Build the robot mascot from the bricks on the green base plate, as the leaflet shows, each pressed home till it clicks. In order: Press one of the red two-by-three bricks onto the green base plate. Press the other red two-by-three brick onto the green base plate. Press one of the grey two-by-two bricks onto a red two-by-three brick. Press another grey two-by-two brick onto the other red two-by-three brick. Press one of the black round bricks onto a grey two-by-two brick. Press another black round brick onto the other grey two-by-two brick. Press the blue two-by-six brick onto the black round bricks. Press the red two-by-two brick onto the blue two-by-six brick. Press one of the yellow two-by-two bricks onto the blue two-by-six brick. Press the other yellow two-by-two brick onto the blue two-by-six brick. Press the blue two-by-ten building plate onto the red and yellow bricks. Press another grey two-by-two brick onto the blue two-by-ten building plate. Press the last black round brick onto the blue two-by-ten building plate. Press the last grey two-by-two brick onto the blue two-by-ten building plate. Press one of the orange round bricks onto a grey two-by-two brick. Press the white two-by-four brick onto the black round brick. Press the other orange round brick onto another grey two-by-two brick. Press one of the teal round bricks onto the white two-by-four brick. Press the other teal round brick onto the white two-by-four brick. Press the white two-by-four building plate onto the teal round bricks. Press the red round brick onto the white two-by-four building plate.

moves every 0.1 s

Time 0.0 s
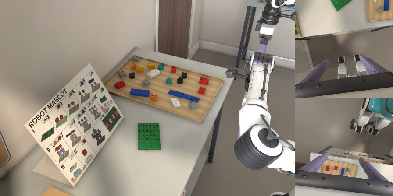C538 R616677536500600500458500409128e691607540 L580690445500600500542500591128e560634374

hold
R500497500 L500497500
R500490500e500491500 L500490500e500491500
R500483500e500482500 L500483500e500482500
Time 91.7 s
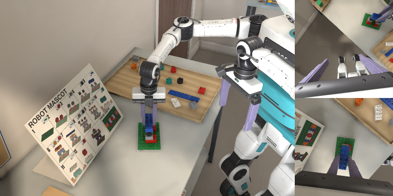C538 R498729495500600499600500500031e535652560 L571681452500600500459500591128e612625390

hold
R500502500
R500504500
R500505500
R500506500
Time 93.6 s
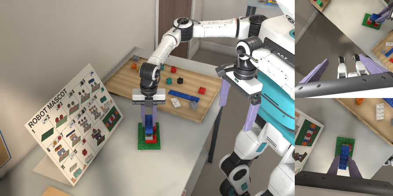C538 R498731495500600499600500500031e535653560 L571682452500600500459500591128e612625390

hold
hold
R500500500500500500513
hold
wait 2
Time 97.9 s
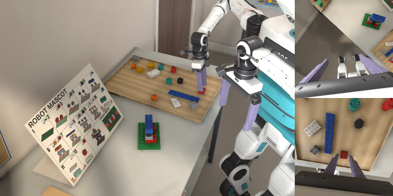C538 R567740571516598493543500590044e600647631 L571681452500600500459500591128e612625390

R500515500
R500511500
R499506500
R500503500
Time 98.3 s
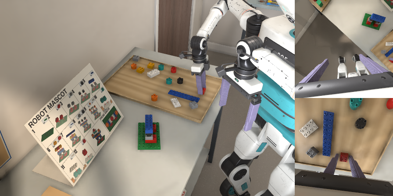C538 R567745571516598493543500590044e598647630 L571681452500600500459500591128e612625390

hold
hold
R500500500500500500460
R500500500500500500460
R500500500500500500460
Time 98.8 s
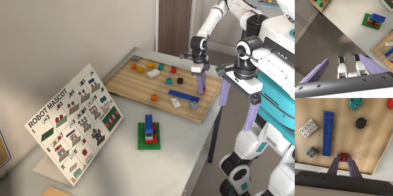C538 R567745571516598493543500590031e597647630 L571681452500600500459500591128e612625390

R500500500500500500469
R500499500
R500494500
R500488500
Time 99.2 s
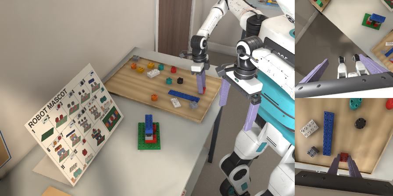C538 R567743571516598493543500590031e598647630 L571681452500600500459500591128e612625390

R499477499500502500500
R496467495500505500500e511504502
R488463485500509500500
R478465475500513499500
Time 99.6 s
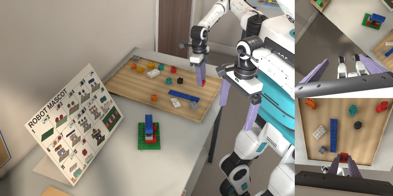C538 R564731568514599491550500587031e601648631 L571681452500600500459500591128e612625390

R471471468500515499500
R467478464500516500500
R465483461500515500500
R464486460500515500500
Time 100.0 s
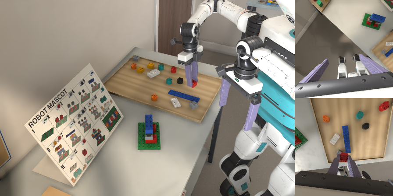C538 R548719550513598489570499571031e580649624 L571681452500600500459500591128e612625390

R464488460499515500500
R464490460499514501500
R464491460499514501500e461495470 Le500500500
R464493460500514501500e464492467
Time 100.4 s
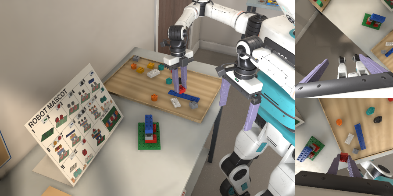C538 R532715532510598485584499554031e560648612 L571681452500600500459500591128e612625390

R464494460500514501500
R464496460499514501500
R463497460499515501500
R463498460500515501500
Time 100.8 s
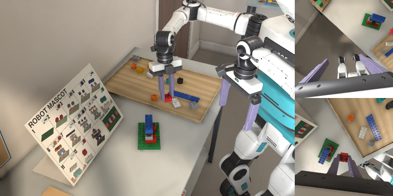C538 R516713514507598484594499533031e547646595 L571681452500600500459500591128e612625390

R464500460500515501500
R465502461500516501500
R468506466499516501500
R473510472499514501500
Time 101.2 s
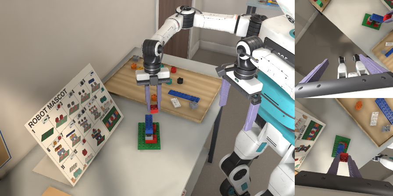C538 R502714498503598482599499510031e538647577 L571681452500600500459500591128e612625390

R482516482500511501500
R491519491500508501500
R497516497
R499511501
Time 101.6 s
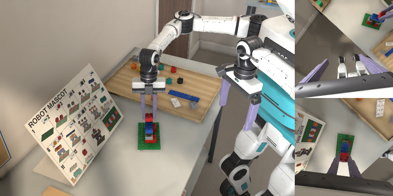C538 R498721494501598482600499501031e537650570 L571681452500600500459500591128e612625390

hold
hold
hold
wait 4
R500504500500501500500
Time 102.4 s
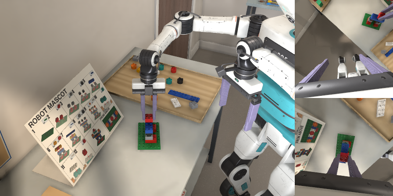C538 R498722494501598482600500501031e537650571 L571681452500600500459500591128e612625390

R500506500
R500505500
hold
hold
hold
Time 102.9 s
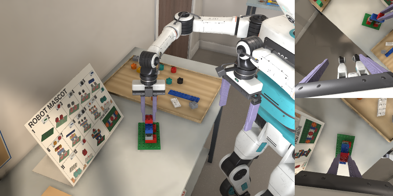C538 R498724494500598482600500500031e537651571 L571681452500600500459500591128e612625390

R500502500
R500504500
R500506500
R500507500
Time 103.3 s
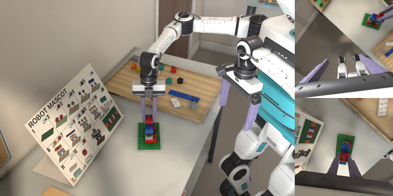C538 R498725494500598482600500500031e537651570 L571681452500600500459500591128e612625390

R500510500
R500512501
R500511501
R500511501
hold
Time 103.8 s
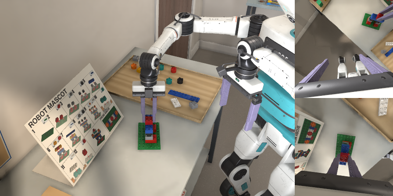C538 R498725494500598482600500500031e537652570 L572681452500600500459500591128e612625390

hold
R500506500
R500502501
R500501500
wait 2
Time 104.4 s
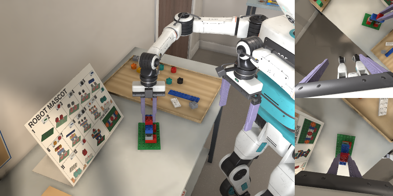C538 R498725494500598482600500500031e537652570 L571681452500600500459500591128e612625390

hold
R500501501500500500514
hold
hold
hold
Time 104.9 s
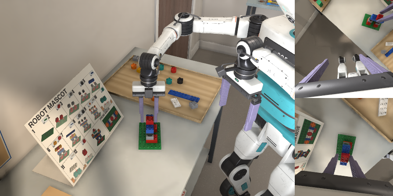C538 R498726495500598482600500500045e537652571 L571681452500600500459500591128e612625390

R500499499
R500494499e500495500
R500488500e500492501
R500480505501501500500e500489505
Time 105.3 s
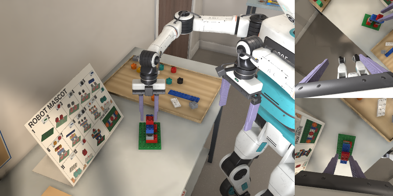C538 R498722495500598482600500500045e537650571 L571681452500600500459500591128e612625390

R501475513501503499500e502489509
R501479529501504499500e506489522
R501488544502504500500e511493534
R502494551502505500500
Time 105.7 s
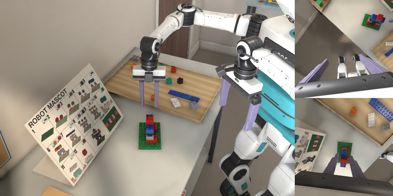C538 R499714510499599484600500494045e540646581 L571681452500600500459500591128e612625390

R502496552502505500500
R502498552503504499500
R501500552502504499500
R501501552502504499500
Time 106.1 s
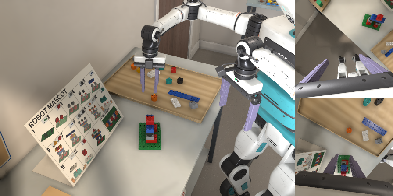C538 R499713533499599487599500487045e548646597 L571681452500600500459500591128e612625390

R502502553502504499500
R502502552502504500500
R502503552502504500500
R502503552502503499500
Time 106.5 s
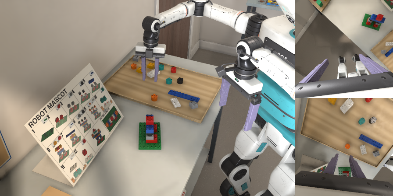C538 R500714556498599490598500481045e558647609 L571681452500600500459500591128e612625390

R502504552503503499500
R501504551503504500500
R501504552502504500500
R502505552502504499500
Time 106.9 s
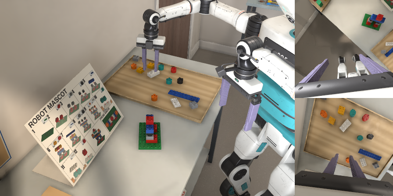C538 R501716576498600492597500476045e568648617 L571681452500600500459500591128e612625390

R502506552502504499500
R501507551502504500500
R501508551502504500500
R502510551502504500500
